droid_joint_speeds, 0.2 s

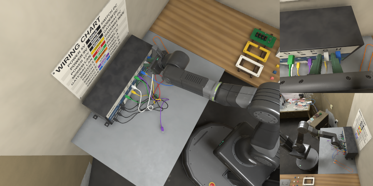R joints -14 38 74 -1 28 -1, 744 103 960, 63 15 -76, 26 -97 2, 23. Torso joints 358. Base. Camera 436 434 1878, 23 -20 -95, -68 -73 -1

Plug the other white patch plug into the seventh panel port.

[0.00, -0.04, 0.03, 0.00, 0.00, 0.01, 0.78, 0.000, 0.000, 0.000, 0.00]
